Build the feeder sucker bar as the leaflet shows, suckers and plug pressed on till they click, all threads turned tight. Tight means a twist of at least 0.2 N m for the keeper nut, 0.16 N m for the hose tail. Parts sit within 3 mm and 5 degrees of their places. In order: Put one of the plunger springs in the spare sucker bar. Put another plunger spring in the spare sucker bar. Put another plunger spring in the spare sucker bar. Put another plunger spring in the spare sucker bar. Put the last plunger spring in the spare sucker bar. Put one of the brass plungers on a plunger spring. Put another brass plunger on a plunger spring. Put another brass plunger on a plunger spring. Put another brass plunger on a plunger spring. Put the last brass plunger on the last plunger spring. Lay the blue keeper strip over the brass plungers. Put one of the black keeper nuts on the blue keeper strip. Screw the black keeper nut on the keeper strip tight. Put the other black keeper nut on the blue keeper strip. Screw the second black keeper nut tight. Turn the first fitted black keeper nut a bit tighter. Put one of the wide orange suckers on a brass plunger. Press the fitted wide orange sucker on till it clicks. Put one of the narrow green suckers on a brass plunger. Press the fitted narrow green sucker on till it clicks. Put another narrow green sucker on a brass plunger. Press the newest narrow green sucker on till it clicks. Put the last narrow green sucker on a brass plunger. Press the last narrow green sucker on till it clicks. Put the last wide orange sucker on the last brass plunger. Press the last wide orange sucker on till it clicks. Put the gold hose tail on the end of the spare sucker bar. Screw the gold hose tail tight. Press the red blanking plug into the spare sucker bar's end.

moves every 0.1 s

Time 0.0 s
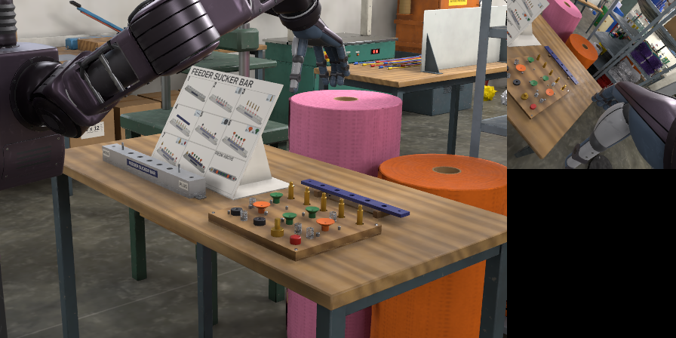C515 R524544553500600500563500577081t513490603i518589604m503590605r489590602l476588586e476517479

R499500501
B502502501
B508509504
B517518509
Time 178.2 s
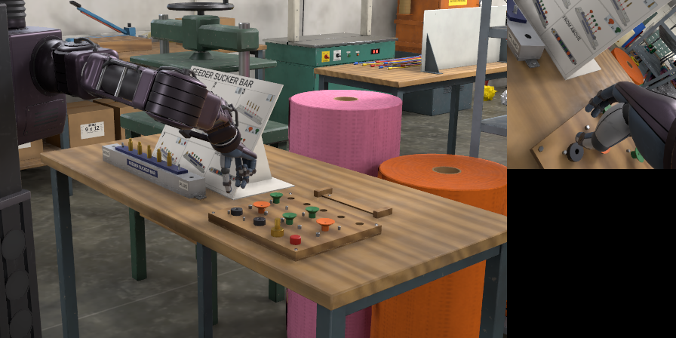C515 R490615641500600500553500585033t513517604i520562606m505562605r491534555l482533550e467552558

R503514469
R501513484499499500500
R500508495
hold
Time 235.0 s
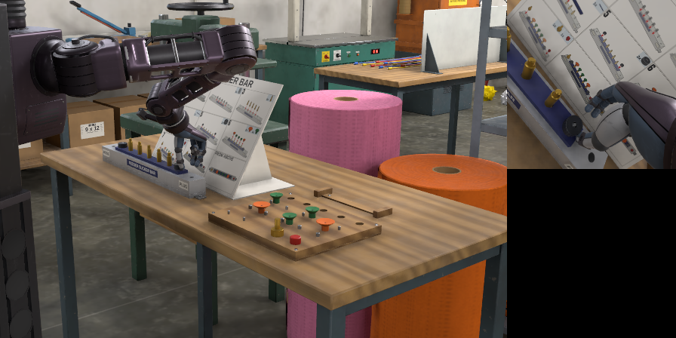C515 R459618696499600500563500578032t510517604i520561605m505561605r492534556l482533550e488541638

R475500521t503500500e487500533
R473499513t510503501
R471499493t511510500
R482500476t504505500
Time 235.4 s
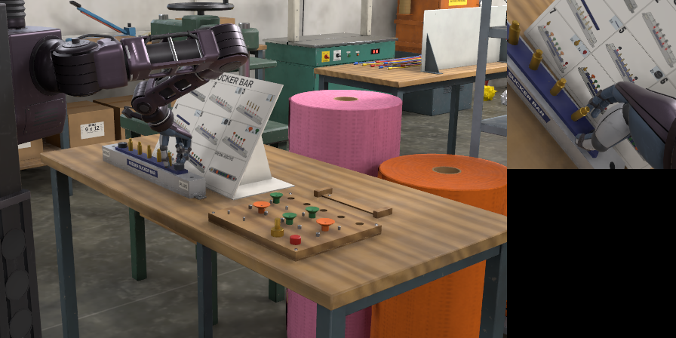C515 R448618699500600500563500578033t513516605i520561605m505561605r492534556l482533550e484541648

R504499475t500501500
R519499479e512497470
R524501477t498499500e512497465
R523501486m498491498
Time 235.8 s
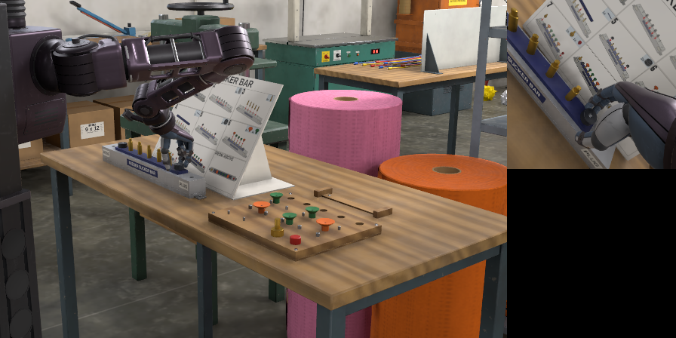C515 R452617692500600501562500578037t514517605i521565606m506568606r492534556l482533550e488541639

R525501506
R515500523i498493499m500499500
R495499525i499498500
R479499521i500500501e489498531
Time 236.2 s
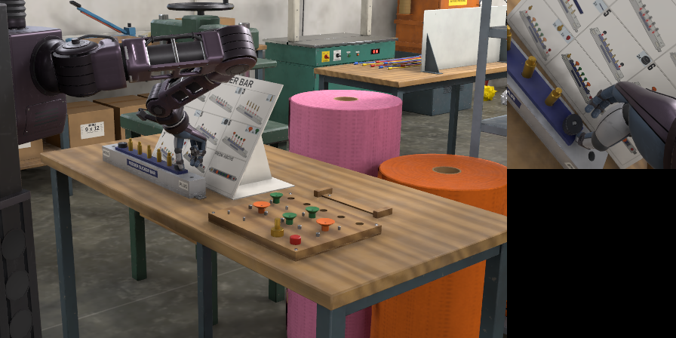C515 R459618696499600500563500578032t510516604i519560605m505561605r492534556l482533550e488541638

R476499521i500501500m500501500e486497534
R475499513t508505500e488501527
R473499492t508510500e493504515
R483500476t503504500
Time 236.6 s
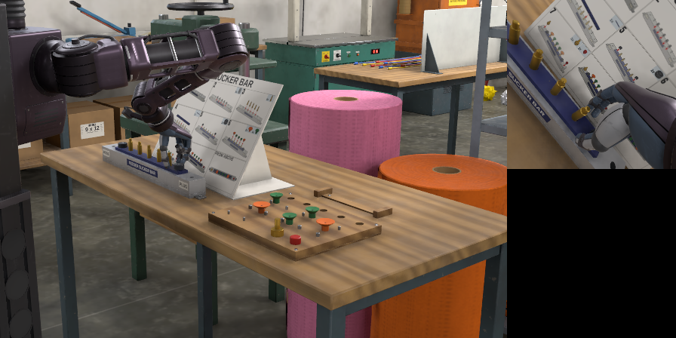C515 R448618699500600500563500578033t513516604i519561605m505562605r492534556l482533550e484541648

R503499475t500501500
R518500479
R524501477m499496499
R524501486m498490499
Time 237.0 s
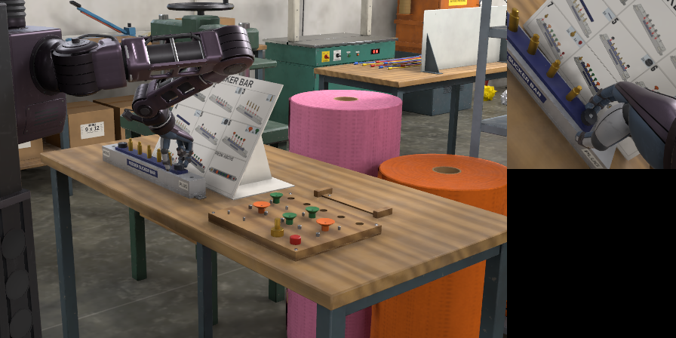C515 R453618691500600501563500578037t513518604i521568606m506566606r492534556l482533550e488541639

R526501506i498492500e504494485
R515500523i499493500m500499500
R495499526i500499500
R479499521
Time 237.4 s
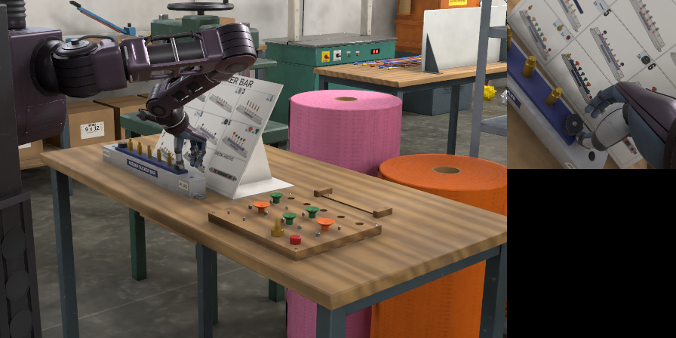C515 R459618696500600500563500578031t510517604i519560605m505561605r492534556l482533550e488540639

R475499521m500501500
R474499513t510505501
R472499493t509510500e492502517
R483500476t502504500
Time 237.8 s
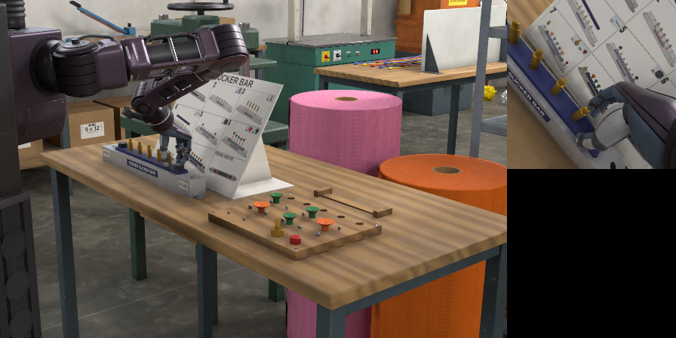C515 R450618700500600500563500578033t513516605i520561605m505562605r492534556l482533550e484541649

R503499475t499500500
R519500479
R524501477
R524500486m498491499e510496470
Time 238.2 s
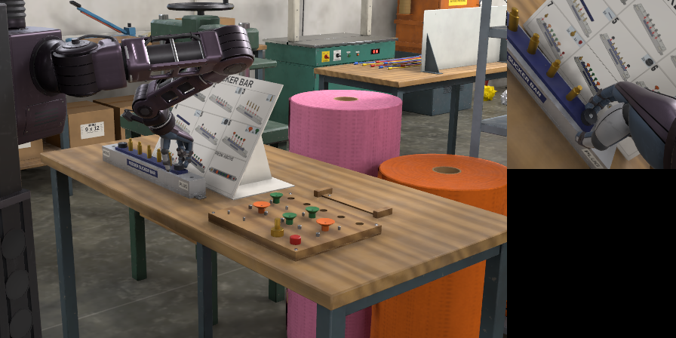C515 R452618692500600501562500578037t513517605i521565606m506568606r492534556l482533550e488541639

R526500506i498492500m499494499
R515499523m500499500
R495500525i500499500
R479500521
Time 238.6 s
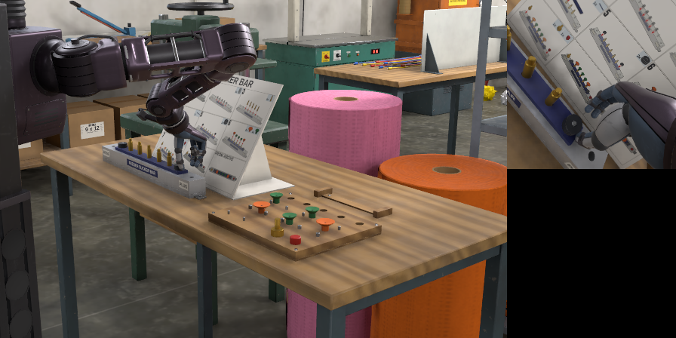C515 R459618696499600500563500578032t510516605i520561606m505561605r492534556l482533550e488540638

R475499521
R474499513t509505500
R473499493t508510500
R483500476t502504500
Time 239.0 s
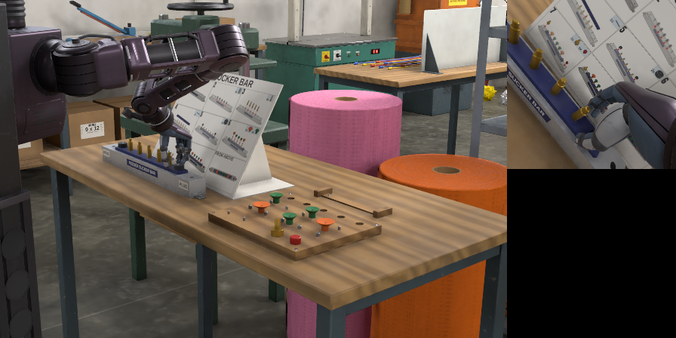C515 R450618700500600500563500578033t512515605i520561605m505561605r492534556l482533550e484542648

R503499475t500501500
R519500479t499499500
R524501477t499499500
R524500485m498491498
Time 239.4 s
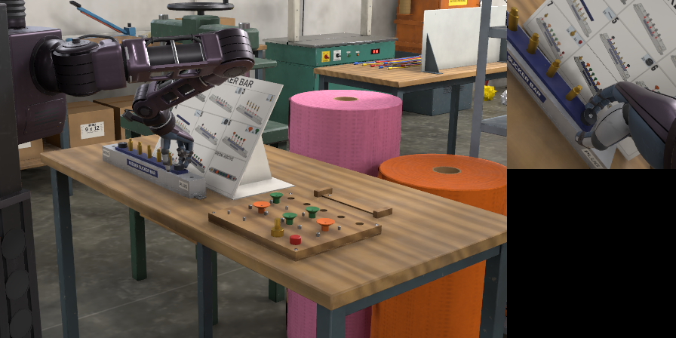C515 R453618691500600501563500578037t513517605i522568606m506565606r492534556l482533550e488543638

R525500506i498493499
R515499523i499493499m500499500
R495499526i500498500
R479500522i500500501
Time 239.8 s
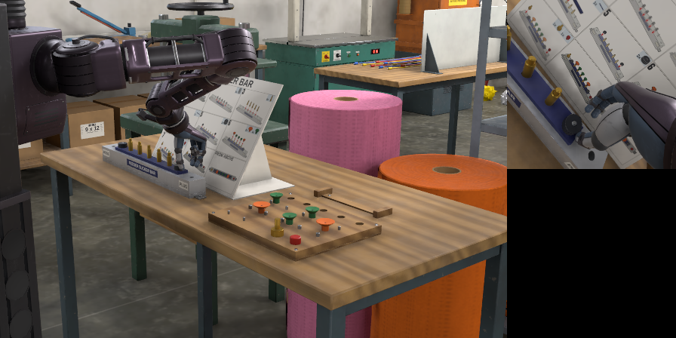C515 R459618696500600500563500578032t510516605i520560605m505561605r492534556l482533550e489542637

R475500522i500501500e486495536
R474499512t509506500e486494531
R473499492t508510500
R483500475t502504500
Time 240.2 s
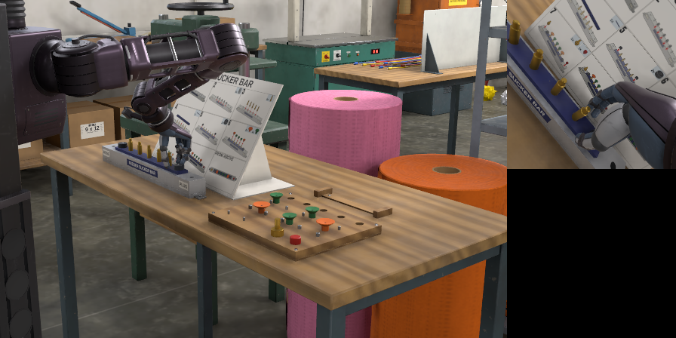C515 R448618699500600500563500578032t513517605i520561605m505561605r492534556l482533550e484541648

R504499475t500501500
R519499485t499499500
R525501493
R519500497m498493498
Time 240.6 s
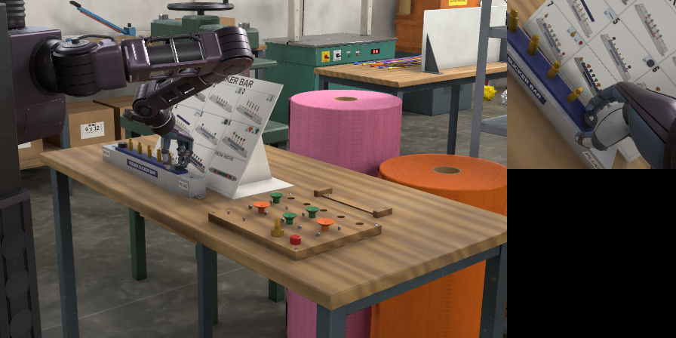C515 R453618693499600500562500578034t513517605i520563605m506564606r492534556l482533550e488542640

R510499499
hold
R499500501m500501500
hold
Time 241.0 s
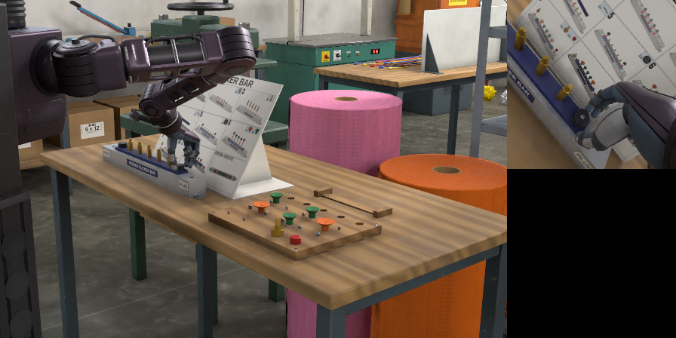C515 R456618693500600500563500578032t513517605i520562605m505561605r492534556l482533550e488541638

hold
hold
R495499504500493500500
R491499507500485501500
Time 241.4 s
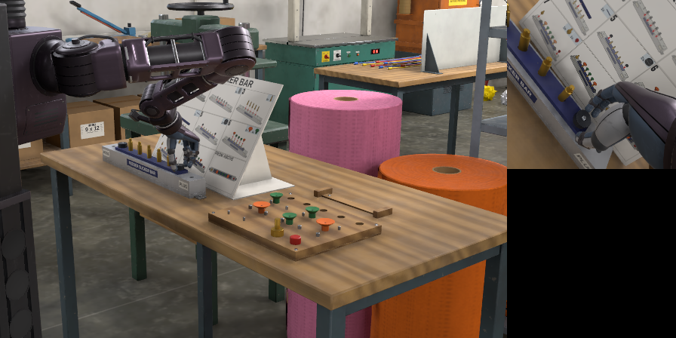C515 R455618693499600500561500579032t513517605i520562605m505562605r492534556l482533550e488541638

R492499506501481502500e504504486
R497499502501481502500e507509476
R499499500501481502500
R500499500501481502500e505508476
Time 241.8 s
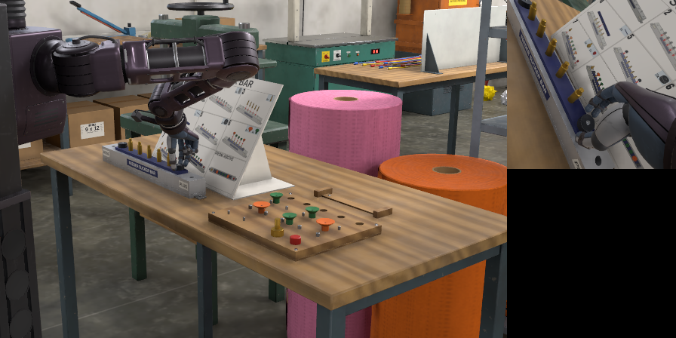C515 R453618695497600500534501594032t513517605i520562605m505562605r492534556l482533550e490543631

R499500500501481502500
R499500500501481502500e503508480
R499500500500481502500
R500500500500481502500e502504485
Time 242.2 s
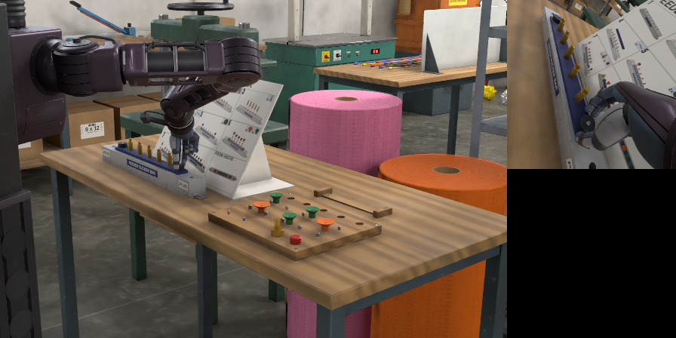C515 R453618695494600500508501600032t513517605i520562605m505562605r492534556l482533550e492545624

R500500499500481502500
R499499500501482502500e501503490
R500499500501488501500
hold
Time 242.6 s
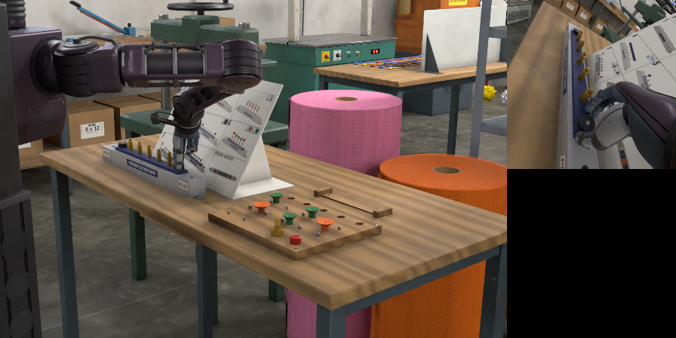C515 R454618695492600499489500599032t513517605i520562605m505562605r492534556l482533550e492546620

R499500500
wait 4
Rt500505500i500496500m500496500
hold
R499499500t500505500i500496500m500496500
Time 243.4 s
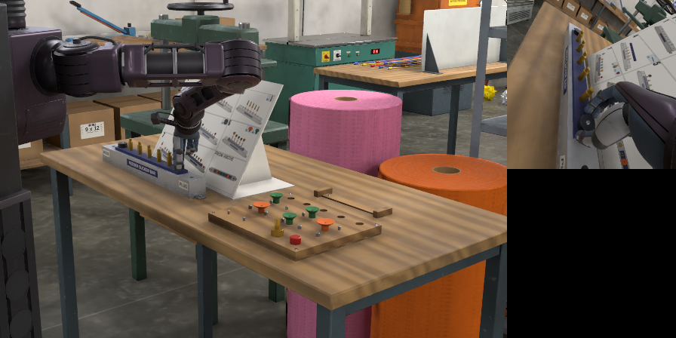C515 R454618695492600499488500599026t513520605i520559605m505559605r492534556l482533550e492546620

Rt499505500i500496500m500496500
Rt499500500i500496500m500496500
Ri500496500m500496500
Rt500502499i500501500m500501500
Rt501516496i499495499m500495498r500500499l501500499
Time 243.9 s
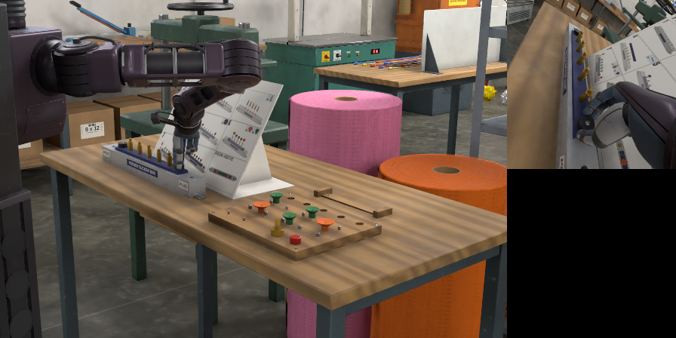C515 R454618695492600499488500599022t513521605i520555605m505556605r492534556l482533550e492546620

R499500499t503528489i498489496m499489495r500500497l501500498
Rt504535484i498483494m499484493
Rl501500498
Rt504532485i498483494m500484493r500500498l501500498
Rr500500498
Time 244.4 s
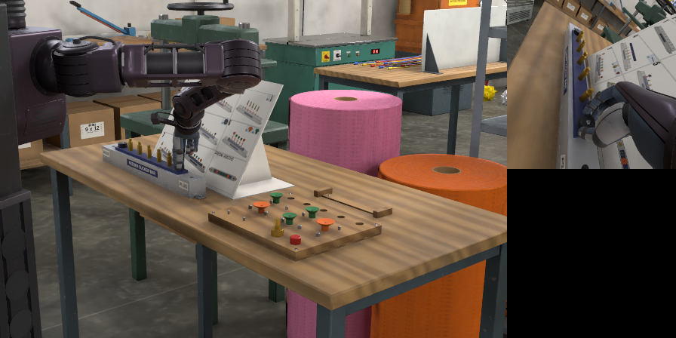C515 R454618694492600499488500599017t512525604i521554605m505555605r492534552l483533547e492546620

Rt504529487i497486495m500485494r500500498l500500498
R499499500500501500500t503523491i497489496m500489495r500500498l500500498
R499499500500504500500r500500498
R499500500500508500500r500500498l500500498
R499500501500511500500r500501498l500501499
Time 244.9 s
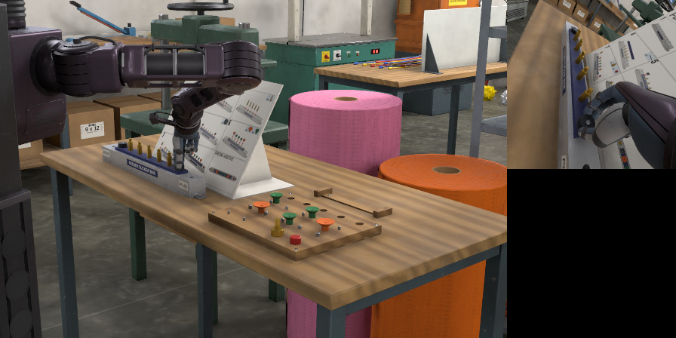C515 R454618694491600500493500600018t512524604i520554605m505556605r492533549l483533545e492547619

R499499501500512499500
R499499500500511499500t505527489i498487495m499487494l500501499
R499500500500511500500t507530487i498485495m499485494r499501499
R500500500500511500500t508533485i498484494m499483493l500501499
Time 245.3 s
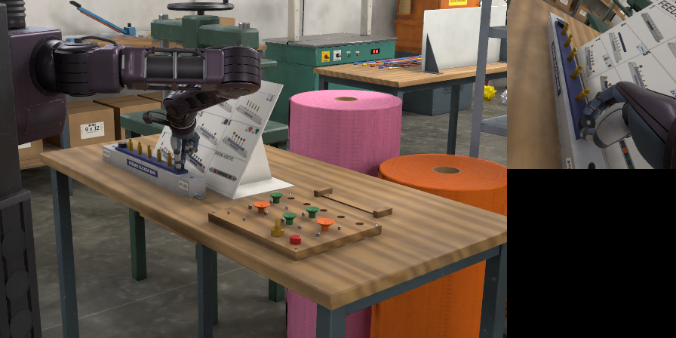C515 R453618694492600501509500600017t510525604i520554605m505556605r492534548l482534543e492549620

R500499501500512500500t509533484
R500499501500512500500m499483492r500501499
R500500501500511500500
R500500501500507500500
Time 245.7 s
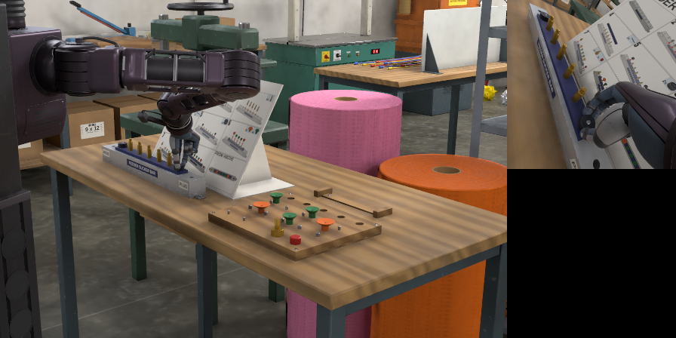C515 R453618694492600502524500597017t509525604i521553605m505556605r492535547l482535543e492551621

hold
Rt511533484r500501500
hold
hold
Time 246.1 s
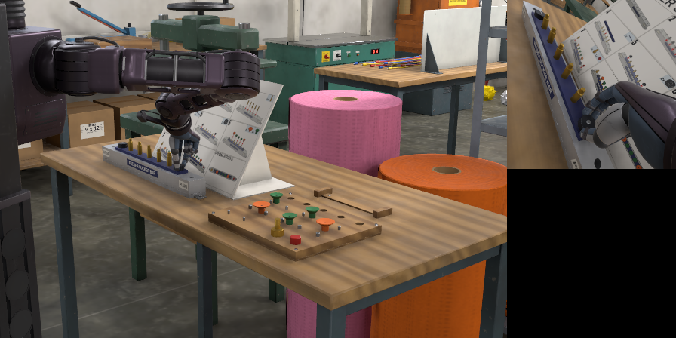C515 R453618694492600502526500596017t509525604i521553605m505556605r492536547l482535543e492552621

R499499500500505500500
R499499500500509500500
R499500500500512500500t512533484i496484493e499500508
R500499500500512499500
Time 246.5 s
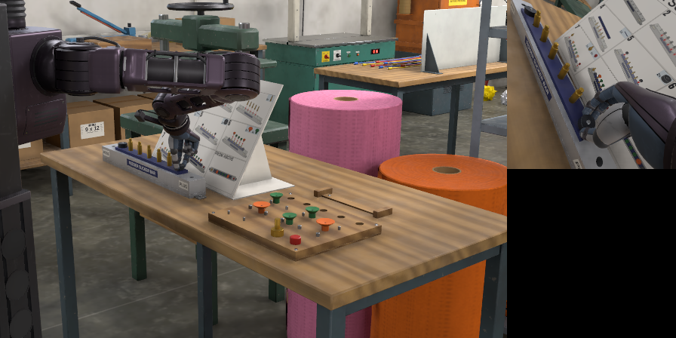C515 R453618694492600503534500594017t510525604i521553605m505556605r492536547l482535543e492552623

R500499500500512499500
R499500500500512500500
R500500500500512500500
R500499500499511500500
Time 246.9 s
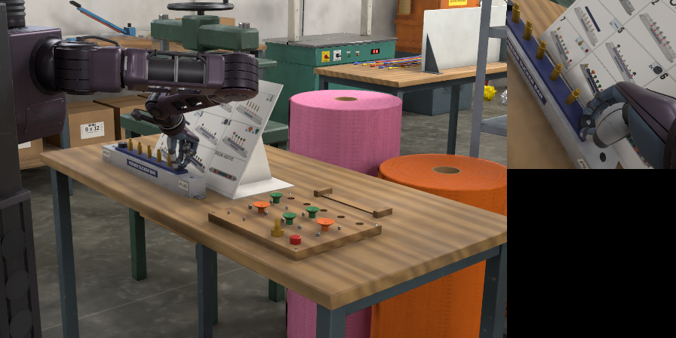C515 R453618695493600504550500587017t510525604i521553605m505556605r492536547l482535543e491553626

R500499500499508500500t513533483
R500500500500504500500
hold
Rt506532485m499483492
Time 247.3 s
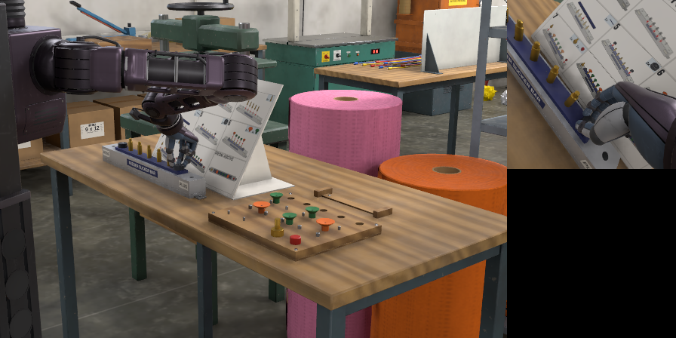C515 R453618695493600505555500583012t521529603i520551604m505555605r492536547l482535543e491554628

Rt493518491i498487495m500484493
R497494495t493510495i498487495
R495486496t493511495i498485495m500488495
R495485497t495506497i499487495m498489495
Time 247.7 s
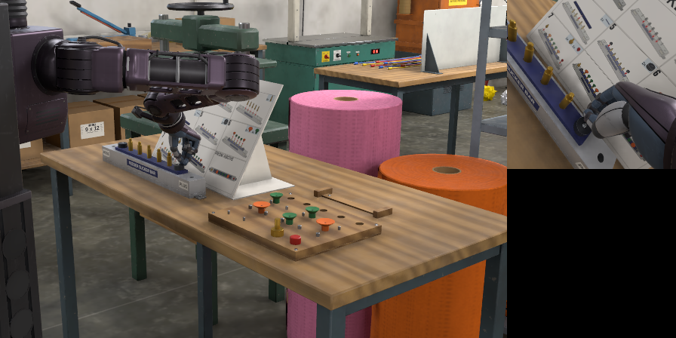C515 R454616695493600505556500583000t521547596i518550604m507551604r492536547l482535543e491553628

R495490497t494493503i500496499m498497498r500500502l500500502
Rt493477507i502507501m500516505r500497505l501498506
Rt493472507i501511501m501521506r500497506
Rr500498506l500499503
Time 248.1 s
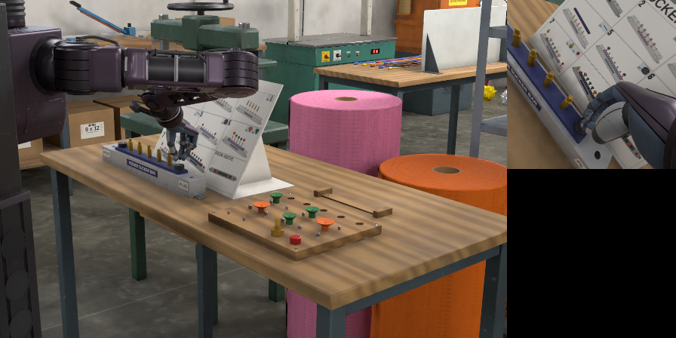C515 R453613694493600505556500583013t515529603i519555605m505555604r492534552l483533548e491552627

Rm500507501l500500502
Rt499495500
Ri500501500
Rl500500501
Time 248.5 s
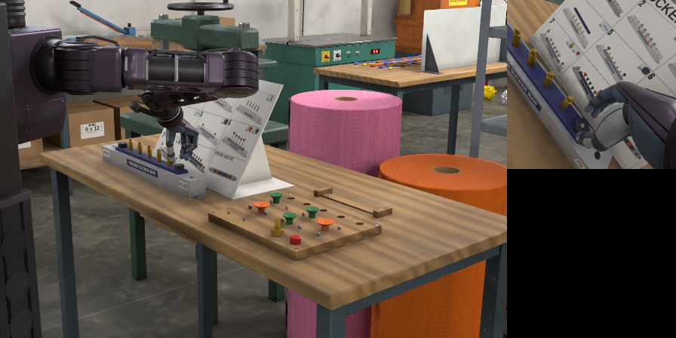C515 R453613694493600505556500583031t513518604i520561606m505561605r492533555l482533549e491552627

hold
R499500500500496500500
R499500500500489500500
R499499500500484500500
R499499500500482500500
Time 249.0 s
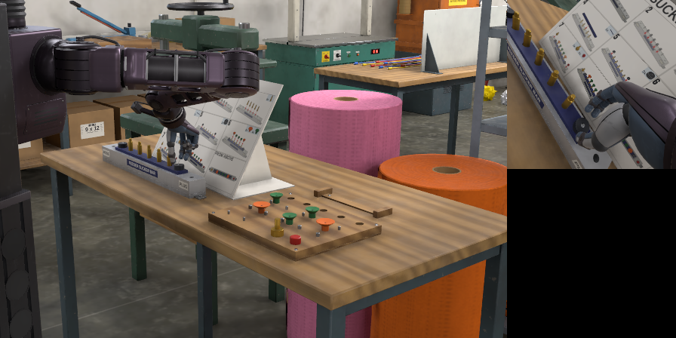C515 R453613695493600504548500588032t513517604i520562606m505562605r492534555l482533550e491551624

R500499501500482500500
R500500501500482500500e502491489
R499500500500482500500
R499500500500481500500
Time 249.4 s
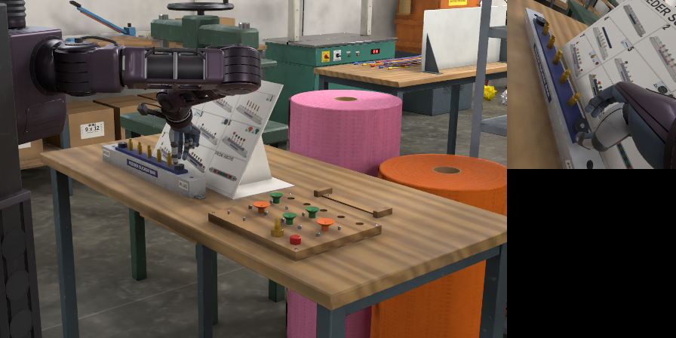C515 R454613695492600501521500598032t512517604i520562606m505562605r492534555l482533550e492548620

R499504500500482500500
R499511500500482500500
R499513500500486500500
R499509500500492500500
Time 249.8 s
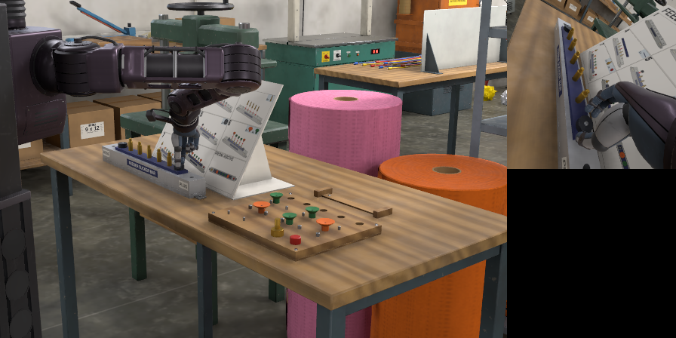C515 R454617695492600500497500600032t512517604i520562606m505562605r492534555l482533550e492548619

hold
hold
R499499500
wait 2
Rt500505500i500494500m500495500
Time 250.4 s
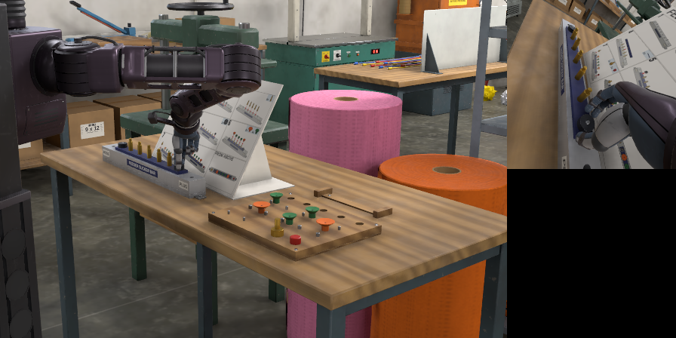C515 R454618695492600499495500600032t512517604i520562606m505562605r492534555l482533550e492548619

hold
Ri500494500m500495500
Rt500504500i500494500m500495500
Rt500501500i500498499m500495500
Rt500505499i500495499m500497499
Rt502518494i498490496m500492496r500501498l500500498
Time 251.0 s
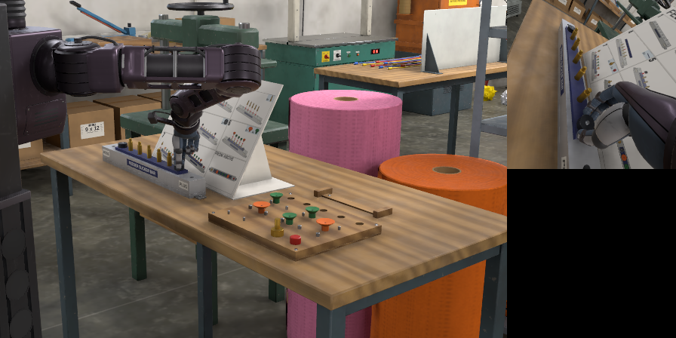C515 R454617695492600500495500600022t513521604i520555606m505555606r492534555l482533550e492548619

Rt503530488i498484494m499486493r500500497
Rt504533485i497482493m499485492l501500498
Ri497482493m499484492r500500498l501501498
Rm500483492r500500498
Rr500500498l500500498
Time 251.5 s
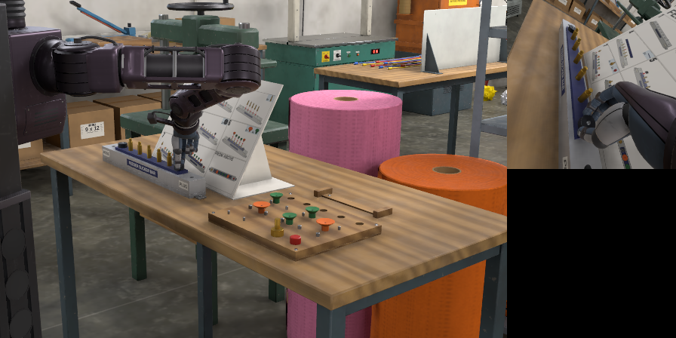C515 R453618695492600499495500600017t514524604i520553605m504555605r492534551l483534547e492548619

R500500500500501500500r500500498l500500498
R500500500500504500500
R500499500500508500500t502532485r500500498l500500498
R500499500500511500500
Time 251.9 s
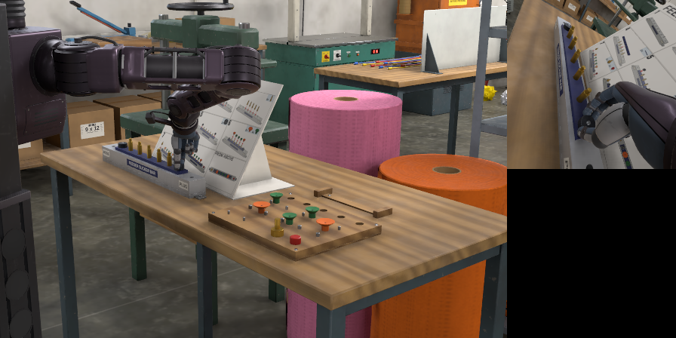C515 R453618695491600500502500600017t513524604i520553605m505555605r492534549l482534545e492549619

R500500500500512499500
R500500500500512499500r500501499l500501499
R500500500500512500500
R501499500500512500500
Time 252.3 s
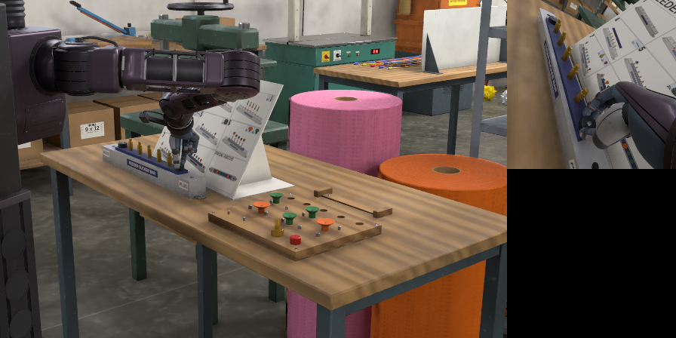C515 R453618695492600502518500598017t510524604i520552605m506556605r492534548l482534543e492551620

R501500500500512500500
R501500500500512500500t507531485i497485494m499481491r499501499l500501499
R502499499500511500500
R502500499500508499500
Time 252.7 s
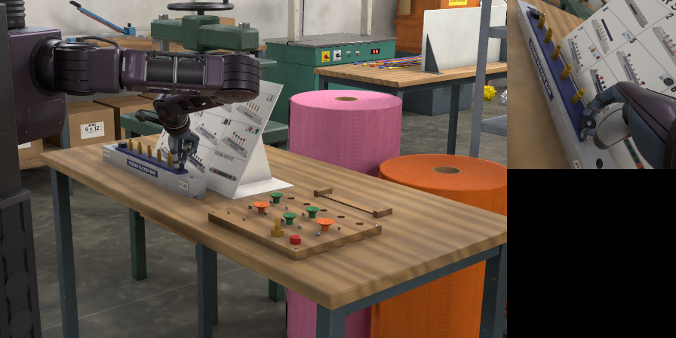C515 R453618695492600503532500595017t509525603i520552605m508556605r491535547l482535543e492553622

Rt509531485i498484494r500501499
hold
Rt511532485r500501500
hold
R500500500500503500500m495480490
